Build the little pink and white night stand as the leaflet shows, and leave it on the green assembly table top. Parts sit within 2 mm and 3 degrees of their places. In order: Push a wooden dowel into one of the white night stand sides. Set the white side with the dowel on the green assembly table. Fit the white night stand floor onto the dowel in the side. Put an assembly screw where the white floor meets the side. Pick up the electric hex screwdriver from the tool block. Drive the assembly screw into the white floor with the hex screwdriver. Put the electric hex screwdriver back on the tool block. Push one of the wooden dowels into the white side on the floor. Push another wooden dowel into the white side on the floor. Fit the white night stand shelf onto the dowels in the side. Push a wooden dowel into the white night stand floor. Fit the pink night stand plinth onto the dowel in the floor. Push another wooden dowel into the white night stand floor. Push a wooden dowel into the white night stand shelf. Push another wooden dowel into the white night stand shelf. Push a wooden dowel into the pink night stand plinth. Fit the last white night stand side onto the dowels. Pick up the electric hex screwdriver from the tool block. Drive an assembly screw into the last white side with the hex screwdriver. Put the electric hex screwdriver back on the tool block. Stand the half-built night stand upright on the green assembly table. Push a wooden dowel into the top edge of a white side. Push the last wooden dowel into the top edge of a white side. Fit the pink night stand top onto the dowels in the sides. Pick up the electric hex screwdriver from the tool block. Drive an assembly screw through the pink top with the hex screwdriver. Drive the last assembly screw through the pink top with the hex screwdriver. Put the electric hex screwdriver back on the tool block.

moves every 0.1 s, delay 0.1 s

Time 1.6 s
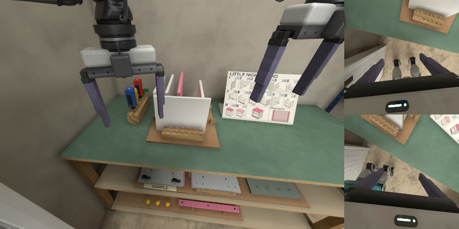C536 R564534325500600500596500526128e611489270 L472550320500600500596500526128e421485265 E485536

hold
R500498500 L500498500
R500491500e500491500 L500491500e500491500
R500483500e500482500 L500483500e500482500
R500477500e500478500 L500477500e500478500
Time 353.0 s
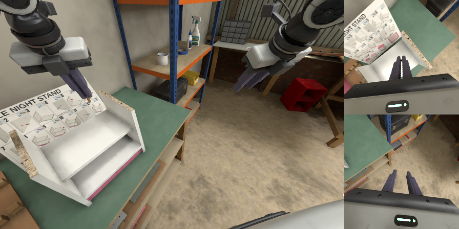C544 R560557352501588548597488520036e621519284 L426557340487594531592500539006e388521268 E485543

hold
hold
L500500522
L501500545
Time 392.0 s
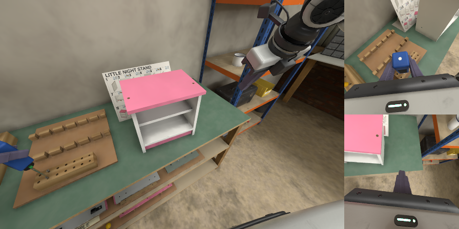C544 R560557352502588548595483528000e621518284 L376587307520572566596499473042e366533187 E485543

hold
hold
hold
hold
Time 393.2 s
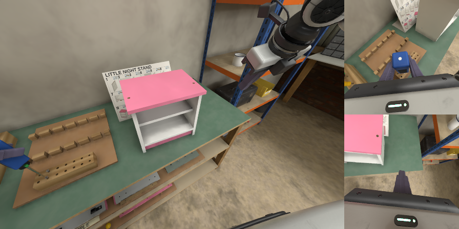C544 R560556352502588548595483528000e621518284 L376584306519573566596499473042e367533187 E485543

hold
hold
hold
L499502500
L499504500
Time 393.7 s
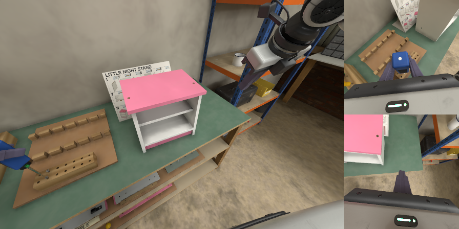C544 R560556352502588548595483528000e621518284 L376585306519573566596499473042e367533187 E485543

L499504500500500501500
L499502499
L500501499
hold
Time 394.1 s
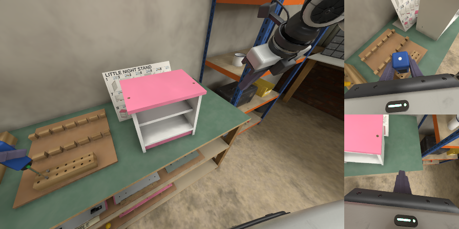C544 R560556352502588548595483528000e621518284 L375586306519573566596500473042e367533187 E485543

hold
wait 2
L500500500500500499500
L500503500
L501505500
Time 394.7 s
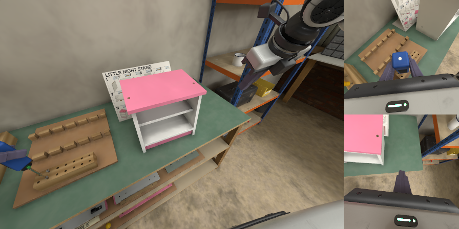C544 R560556352502588548595483528000e621518284 L375587306519573566596499472042e367533187 E485543

L500506500
L500509500
hold
hold
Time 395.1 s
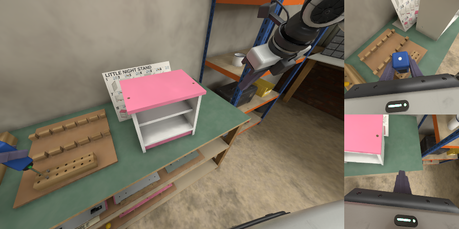C544 R560557352502588548595483528000e621518284 L375588307519573566596500473042e367533187 E485543

L501504500
L500501499500501500500
L500501499
hold
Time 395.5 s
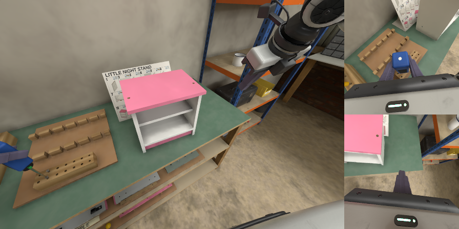C544 R560557352502588548595483528000e621518284 L376588306520573566596499472042e367533187 E485543

hold
hold
hold
hold
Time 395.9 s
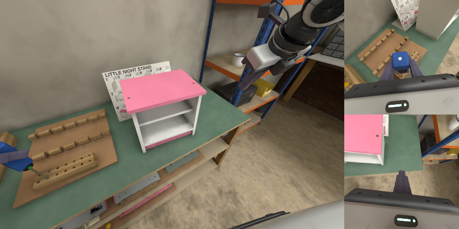C544 R560556352502588548595483528000e621518284 L376588306520573566596499472042e367533187 E485543

hold
hold
hold
hold
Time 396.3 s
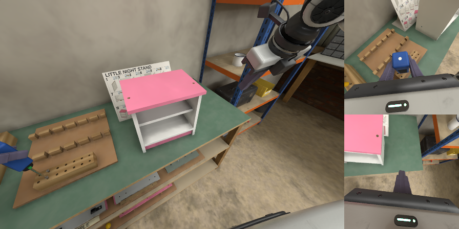C544 R560556352502588548595483528000e621518284 L376588306520573566596500472042e367533187 E485543

hold
hold
hold
hold
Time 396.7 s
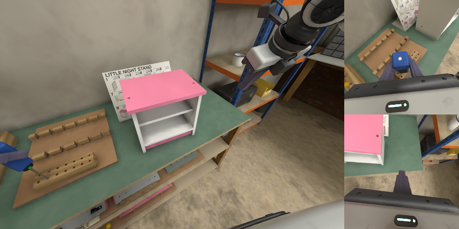C544 R560556352502588548595483528000e621518284 L376588306520573566596500472042e367533187 E485543

hold
L500485500
L500470500
L500461501
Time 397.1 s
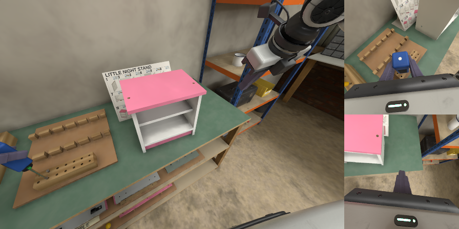C544 R560556352502588548595483528000e621518284 L376584306520573566596499472042e367533187 E485543

L504461502
L516461506501504500500
L530462509501508500500
L539463511500509500500
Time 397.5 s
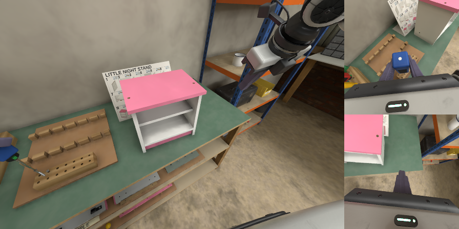C544 R560556352502588548595483528000e621518284 L380568308522573565595499468042e366533191 E485543

L542463513500510500500
L542463513500511500500
L542463512501511500500e497493536
L542463512501510499500e498490536
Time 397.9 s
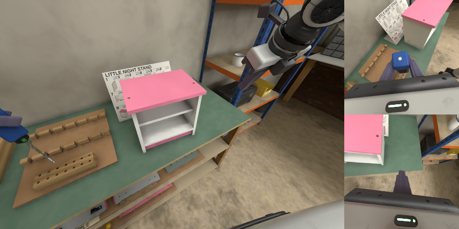C544 R560556352502588548595483528000e621518284 L398552313532573560589500454042e363531206 E485543

L542463512500510499500e500487538
L543464512500511500500
L542463512501510500500
L542463512501510500500
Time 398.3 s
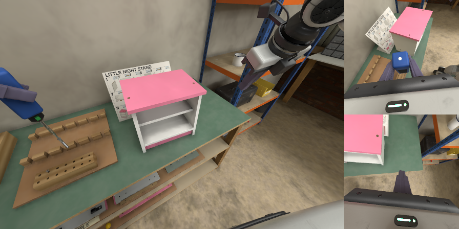C544 R560556352502588548595483528000e621518284 L417536318541573554580500440042e364524225 E485543

L541463511500510500500
L542463512500510500500
L542463512501510500500
L541464511501511500500e523475534
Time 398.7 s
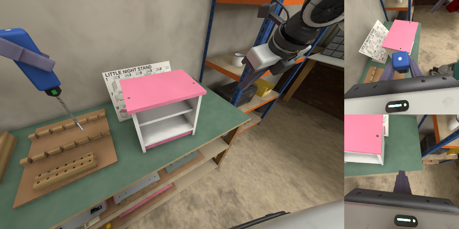C544 R560556352502588548595483528000e621518284 L435520323549573547570499429042e372515244 E485543

L538466510501510499500
L524479506
L508492502501502500500
hold
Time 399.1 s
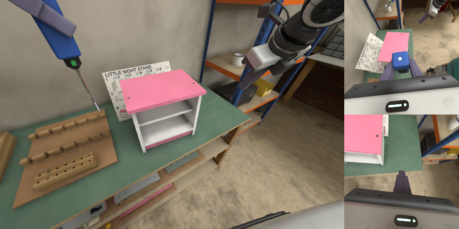C544 R560557352502588548595483528000e621518284 L449508327554573542562500421042e379508252 E485543

hold
hold
hold
B501500496
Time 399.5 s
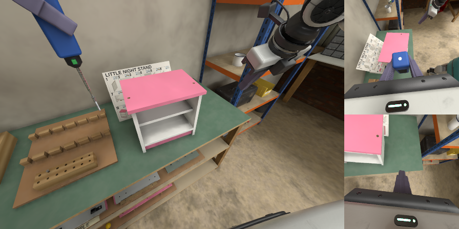C544 R560556352502588548595483528000e621518284 L448508327554573542561500421042e379508252 E485543

B504500486
B508500472
R502501501 L502500501 B513500459
R502501500 B516499447
